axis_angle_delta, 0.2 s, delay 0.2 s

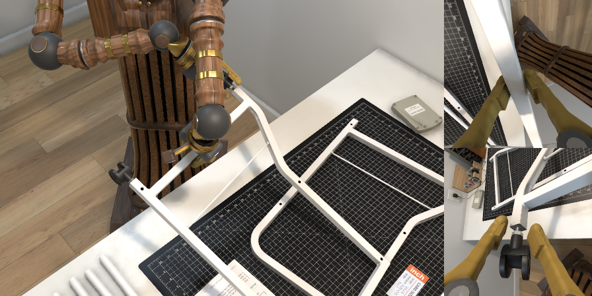R 353 239 1012, 12 78 -62, 34 -62 -71, 31. L 560 158 976, -32 -25 -91, -52 -76 39, 17. Camera 1299 252 1878, -65 -2 -76, -5 100 1

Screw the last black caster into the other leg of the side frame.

right position: -0.7 0.7 0.4; rotation: -0.55 -0.74 0.39 54.6; gripper: 3.0
left position: 0.0 0.0 0.1; rotation: -0.49 0.18 0.85 0.2; gripper: 0.0
